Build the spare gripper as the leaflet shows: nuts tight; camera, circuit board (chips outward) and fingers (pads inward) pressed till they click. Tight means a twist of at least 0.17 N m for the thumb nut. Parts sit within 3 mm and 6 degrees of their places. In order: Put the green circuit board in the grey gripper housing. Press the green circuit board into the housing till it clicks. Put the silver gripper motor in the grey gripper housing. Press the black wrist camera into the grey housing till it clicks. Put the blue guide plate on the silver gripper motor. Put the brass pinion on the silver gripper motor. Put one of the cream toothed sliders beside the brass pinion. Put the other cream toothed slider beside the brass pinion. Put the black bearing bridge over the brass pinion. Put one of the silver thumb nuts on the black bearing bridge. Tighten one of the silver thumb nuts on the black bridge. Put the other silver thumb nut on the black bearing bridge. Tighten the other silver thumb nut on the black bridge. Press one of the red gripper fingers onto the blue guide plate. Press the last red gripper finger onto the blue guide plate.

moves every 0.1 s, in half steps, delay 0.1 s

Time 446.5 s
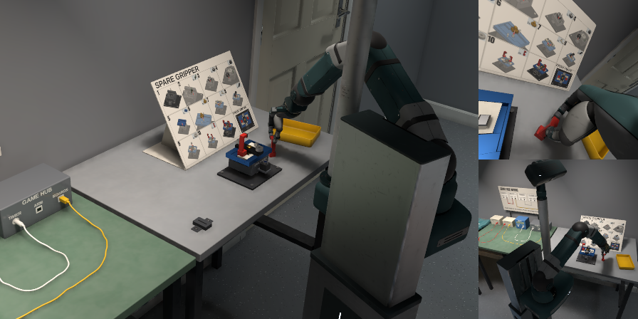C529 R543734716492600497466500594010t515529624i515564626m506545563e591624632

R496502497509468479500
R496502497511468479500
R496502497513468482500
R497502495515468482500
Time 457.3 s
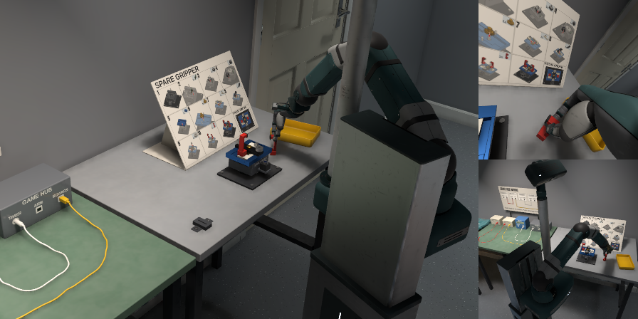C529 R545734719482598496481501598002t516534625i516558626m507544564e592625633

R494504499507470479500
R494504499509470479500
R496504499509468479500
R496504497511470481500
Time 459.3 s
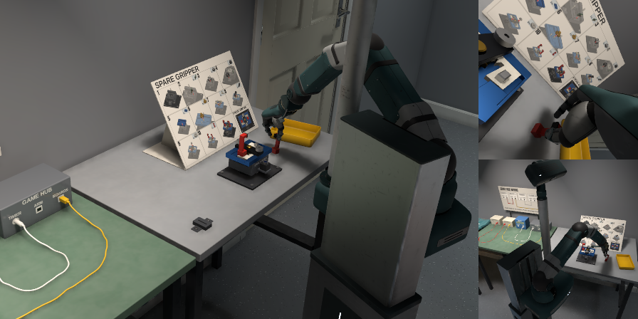C529 R544733719516597516430499572017t515525625i515568625m507545566e590625632

Rm500499504
Rm500499504
hold
Rm500501502
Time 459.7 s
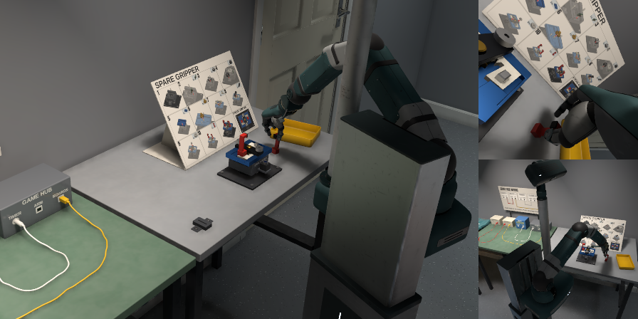C529 R544733719516597516430499572016t515525624i515569626m507543572e590625632

hold
hold
hold
hold
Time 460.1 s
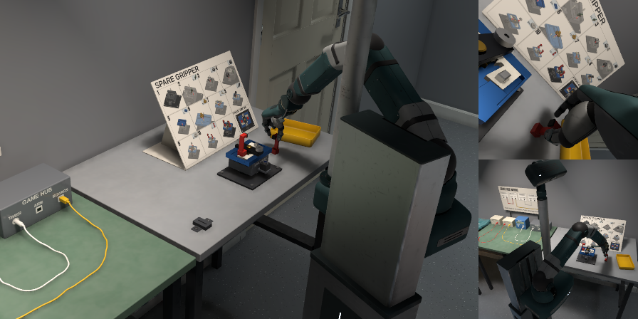C529 R544733719516597516430499572017t515525624i515569626m507543574e590625632

hold
hold
R509500507500504502500
R516500513500506502500t500505500i500494500
R515500510500506502500
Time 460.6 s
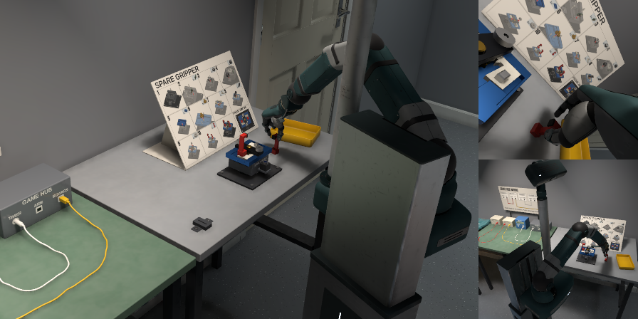C529 R544733720516597516431499572017t515525624i515569626m507543574e590626632

Rt500505500i500493500
Rt500505500i501493500
Rt500504500i501493500
Rt500505500i501493500
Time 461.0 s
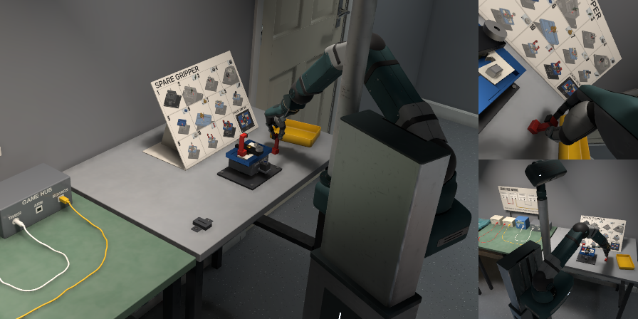C529 R546733721515598516433499574007t515530625i515561626m507544574e591626633

Rt500502500i500496500
Rt500505499i501494498
Rt501510497i502489496m500500497
Rt501514495i502486494
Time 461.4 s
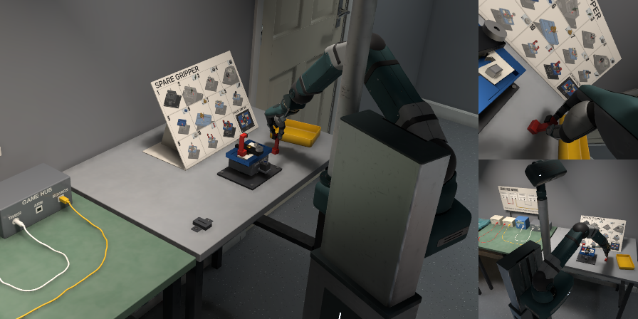C529 R546733721515598516433499574004t515532625i516558627m507544574e591626633

Rm500500497
Rt501515495i502485495m500500497
R500498500m500500497
R500486500m500500497
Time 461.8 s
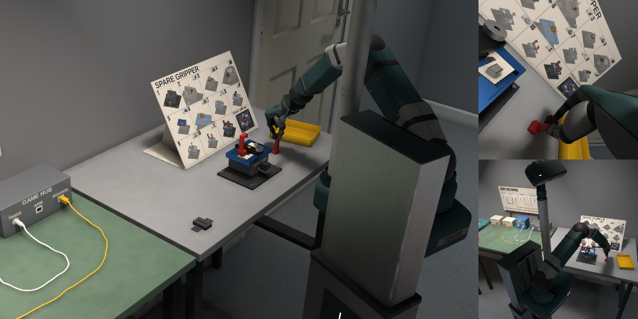C529 R546733721515598516433499574002t515533624i516557626m507544570e591626633

R500474500t502514496m500500497
R500468500t502510497i502489496m500500497
R500470500t501507499i501493498m500500497
R500482500t501508498
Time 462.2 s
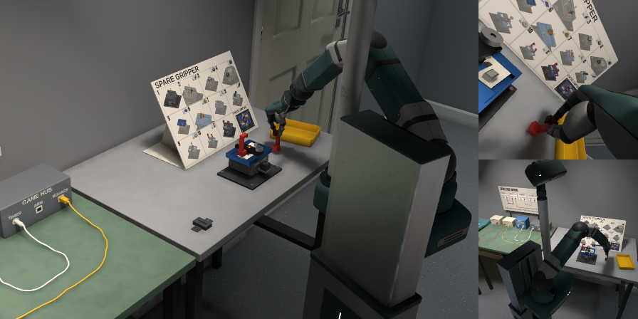C529 R546729721515598516433499574002t515533624i516556626m507544567e591624632

R500492498m500501499
Rt501508498
hold
R500500500
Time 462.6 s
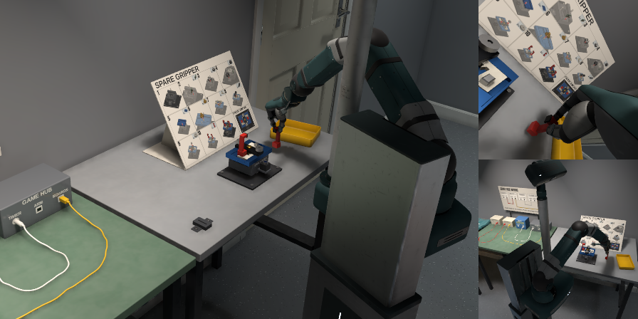C529 R546727721515598516433499574003t515533625i516557626m507545565e592622631

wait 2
R495476491500498500500
R487452480502496500500
R477444464502494500500t501508498i502491497
R467452450502492502500
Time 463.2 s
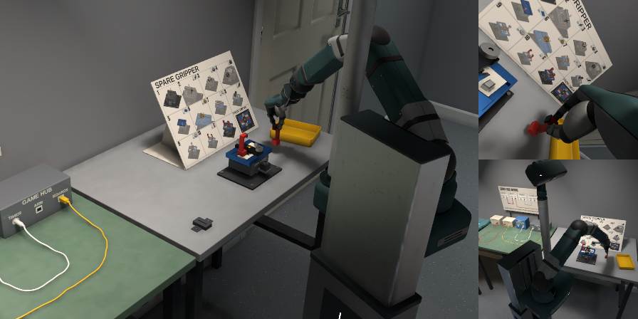C529 R545722719515598516432498573003t515533625i516557626m507545565e592619628

R460458443502490502500
R460458441502490502500i501492497
R460458441502490502500
R460458441502490502500t501509497i501491497
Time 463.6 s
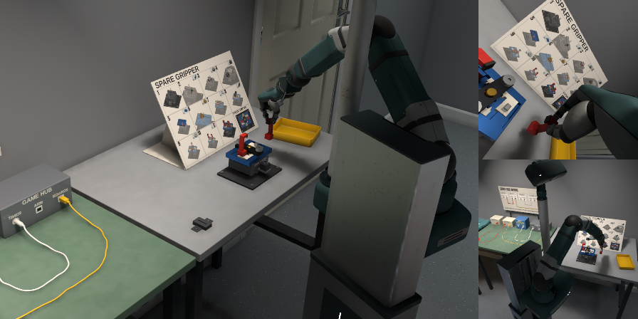C529 R538713709512597519427496569003t515533625i517557626m507545565e592610620

R460462443502490502500m500500499
R460470445502490502500
R472494459502492502500t501509498
R485516477500496500500
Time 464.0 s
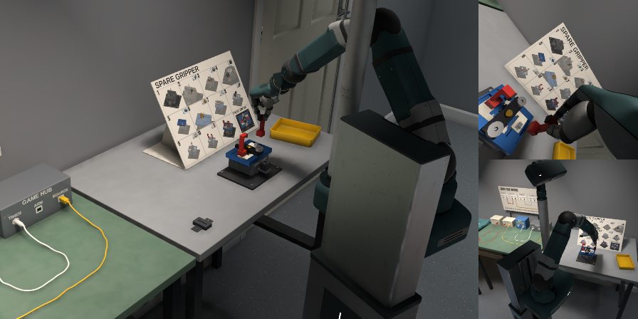C529 R530705697509597522423493563003t515533624i516557626m507545564e591604612

R493518491
hold
hold
hold
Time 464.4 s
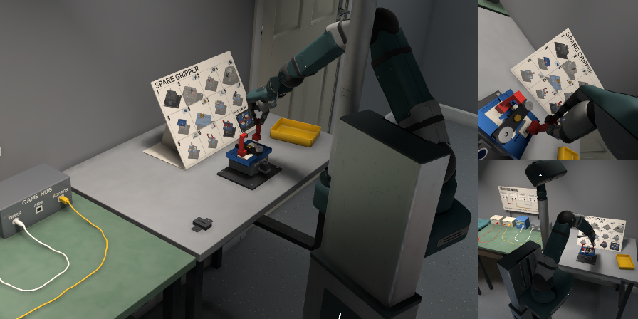C529 R528708694509597522421493561003t515533625i516557626m507545564e590604611

hold
hold
R500500500
hold
hold
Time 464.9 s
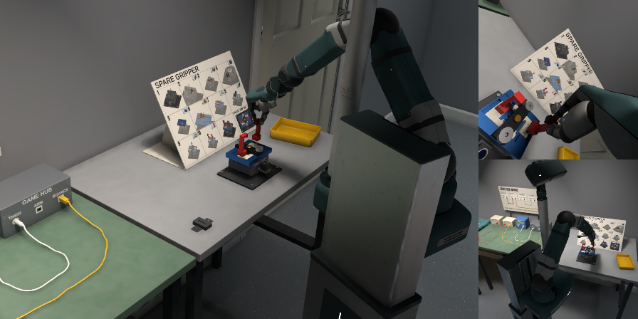C529 R528708694509597522421493561003t515533625i516557626m507545564e590604612

R502508500498502500500
R502514502494504499500
R502518502
R500518502
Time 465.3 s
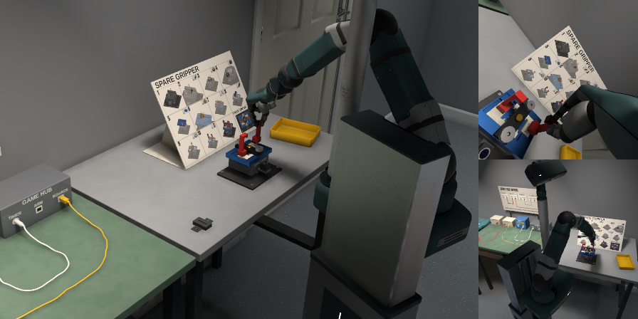C529 R528709695509598519422495563003t515533625i516557626m507545564e590605612

R500512498
hold
hold
hold
R500506500
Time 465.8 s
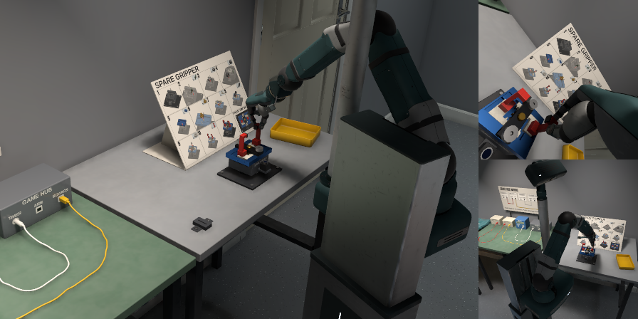C529 R528712694509598519422495563003t515533625i516557626m507545564e589606613

R500514500
R500516500498500500500
R500514498
R500512498t503510497
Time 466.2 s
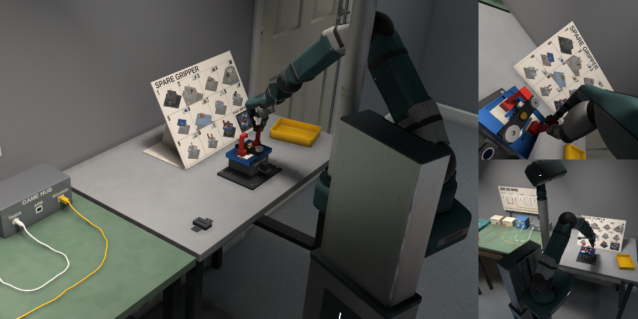C529 R528714695510598518423496563003t515533625i516557626m507545564e588607614

Rt503511497i501489496m500500499
Rt503512497i501488496
Rt503513496i502487495
Rt503514496i502486495
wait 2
R500504498
R500500498t503511497i502489497
Rt501504499i501496499
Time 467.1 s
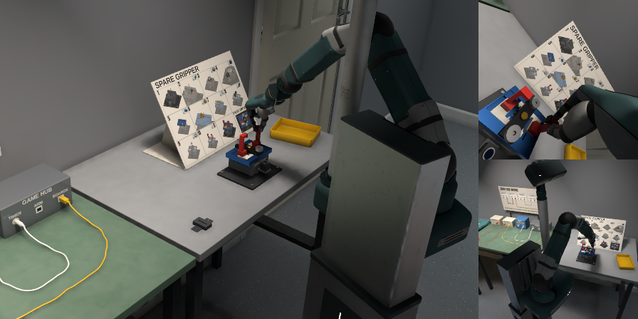C529 R528714694510598518422496563002t515533624i516556626m507545563e588607614

Rt500499500i500501500
R500502500t500497500i500503499
Rt500495500i499505499
R500500500t500492500i499510499m500499505
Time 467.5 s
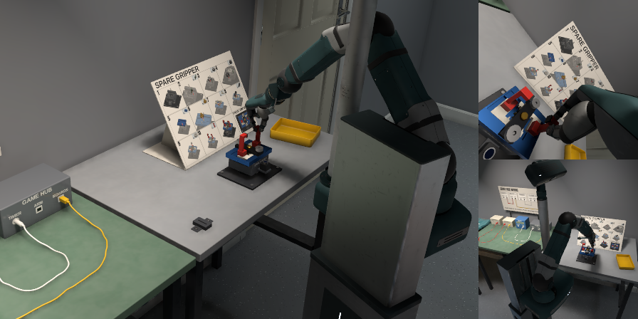C529 R528714694510598518422496563005t515531625i516558626m507545563e588607614

Rt500495500i499508500m500499504
Rt500499500m499499508
Ri500501500
Ri500499500m499500505
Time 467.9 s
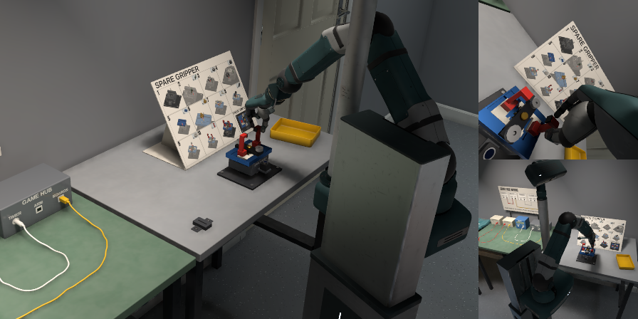C529 R528714694510598518422496563015t515525625i515567625m507544568e588607614

R500496500m500500502
R500486500m500500502
R500472500m500500502
R502466498
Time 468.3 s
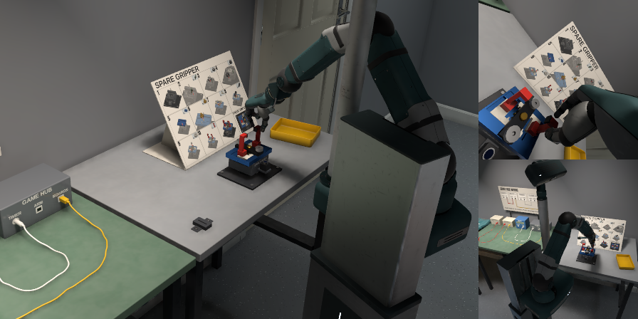C529 R527713694510598518422496563013t515527625i515567625m506543572e589607614

R502466498
R500478500
R500492500
hold
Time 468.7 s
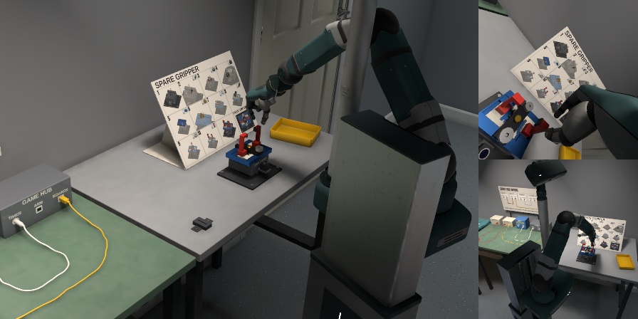C529 R528707694510598518422496563013t515527625i515567625m506543574e590604612

hold
R503472496t500499500i500502500
R505444493t500495500i500506500
R518434476t500485500i500515500
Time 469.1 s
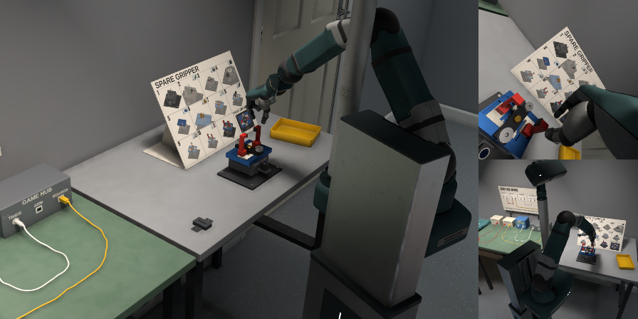C529 R528705694510598518422496563013t515527625i515567625m506543574e591604611

R528438462t501495500i500504500
R535442455t501487500i500512500
R536448453t500497500i500503500
R533456457t500485500i500515500
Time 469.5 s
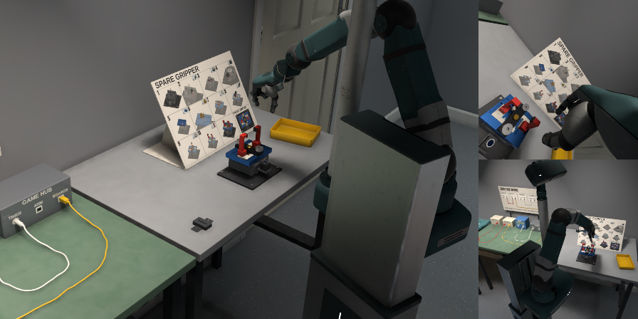C529 R533692687509598518422496563028t515517625i515577626m506543574e598595602

R526464464t500480500i500519500
R515478480t500479499i500520499
Rt500484497i500514497
Rt500492498
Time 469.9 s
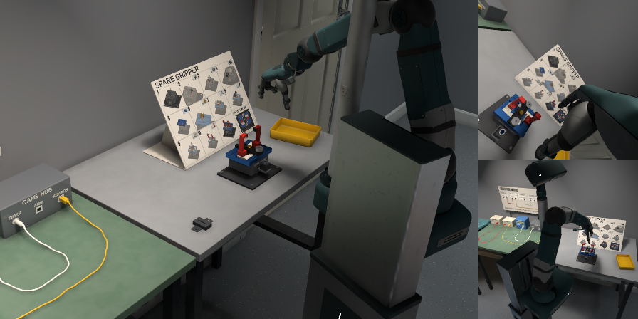C529 R538684680509598518422496563061t515495625i515599626m506543574e604590593

hold
hold
hold
hold
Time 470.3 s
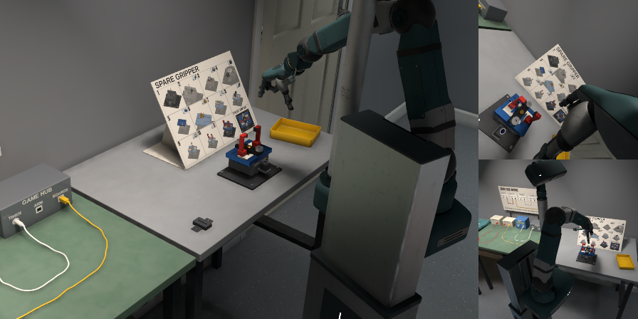C529 R538684680510598518422496563070t515487623i515601625m506543574e604590593

hold
hold
hold
hold
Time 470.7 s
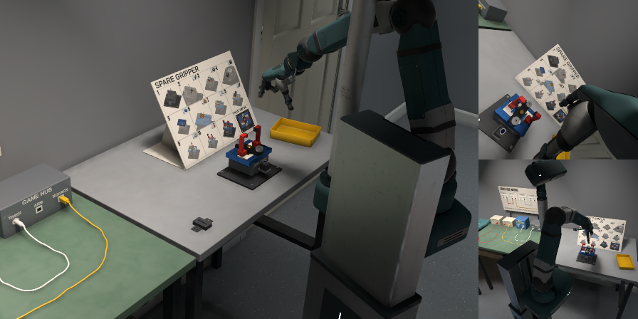C529 R538684680510598518422496563070t515487623i515601625m506543574e604590593

hold
hold
hold
hold
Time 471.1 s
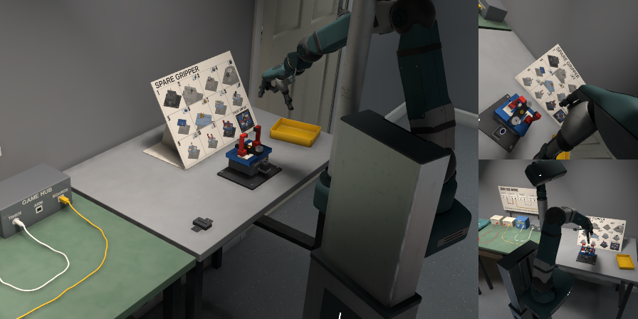C529 R538684680510598518422496563070t515487623i515601625m506543574e604590593

done
